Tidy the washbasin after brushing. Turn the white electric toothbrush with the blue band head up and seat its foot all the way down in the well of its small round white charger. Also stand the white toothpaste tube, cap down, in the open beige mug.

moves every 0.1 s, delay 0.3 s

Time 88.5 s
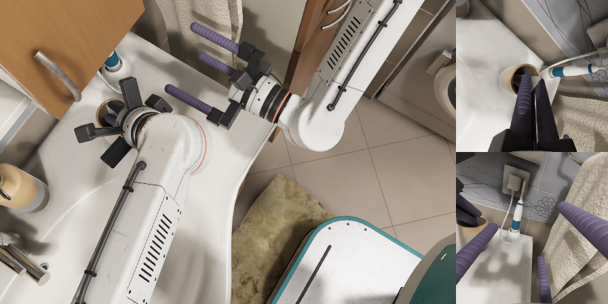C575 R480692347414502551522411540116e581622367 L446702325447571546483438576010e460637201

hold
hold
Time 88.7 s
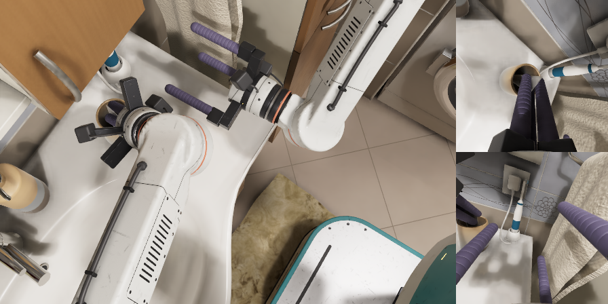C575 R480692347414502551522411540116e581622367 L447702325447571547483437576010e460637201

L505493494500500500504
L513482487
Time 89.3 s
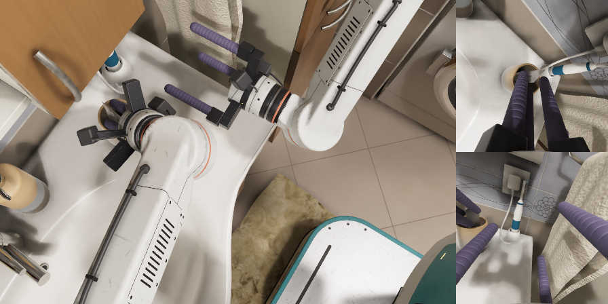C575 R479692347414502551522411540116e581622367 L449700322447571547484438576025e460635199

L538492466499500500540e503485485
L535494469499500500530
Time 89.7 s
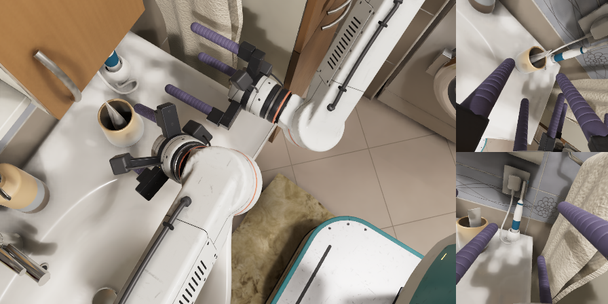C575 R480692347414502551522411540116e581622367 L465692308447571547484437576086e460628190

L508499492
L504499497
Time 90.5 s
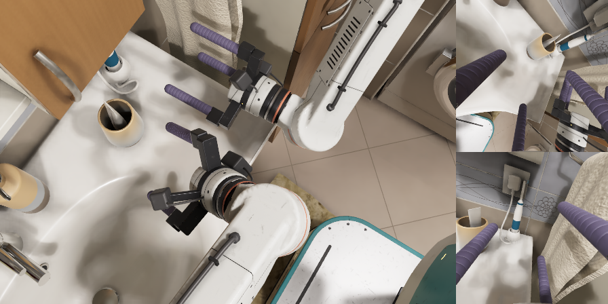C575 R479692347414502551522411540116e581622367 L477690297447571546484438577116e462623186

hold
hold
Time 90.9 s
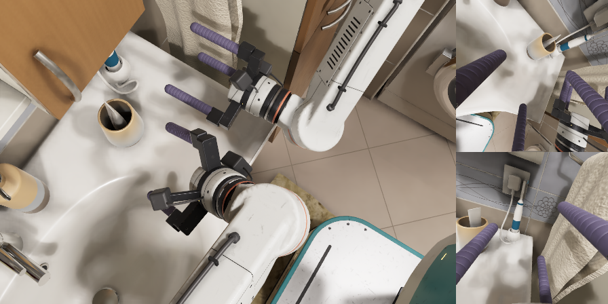C575 R479692347414502551522411540116e581622367 L477691297447571546484438577116e462623186

hold
hold
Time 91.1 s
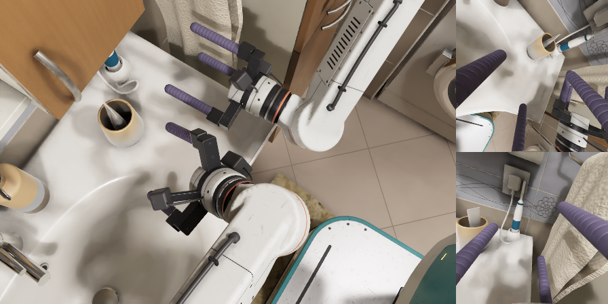C575 R479692347414502551522411540116e581622367 L477691297447571546484438577116e462623186

hold
hold
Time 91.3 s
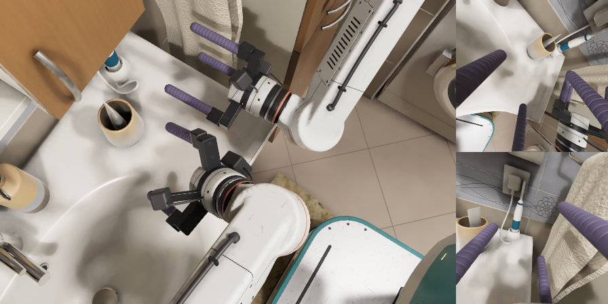C575 R479692347414502551522411540116e581622367 L477691297447571546484438577116e462623186

hold
hold
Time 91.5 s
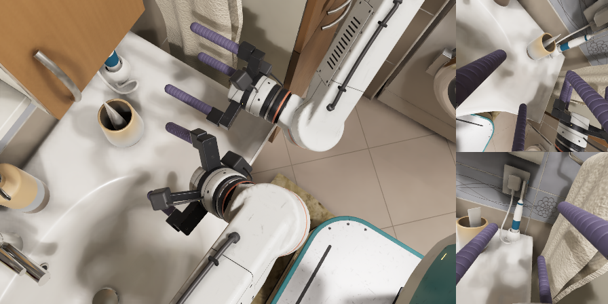C575 R479692347414502551522411540116e581622367 L477691297447571546484438577116e462623186

hold
hold
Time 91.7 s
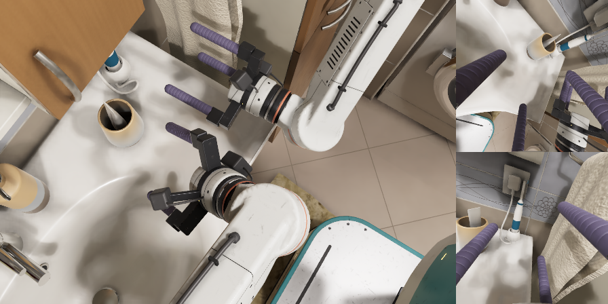C575 R479692347414502551522411540116e581622367 L477691297447571546484438577116e462623186

hold
hold
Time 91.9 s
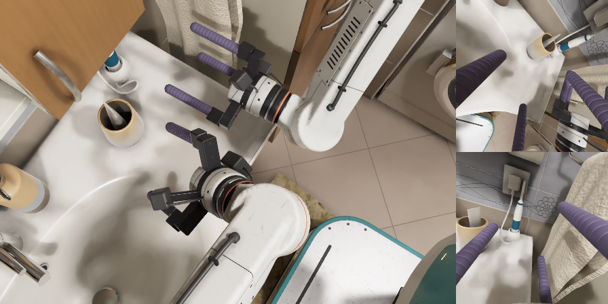C575 R479692347414502551522411540116e581622367 L477691297447571546484438577116e462623186

done
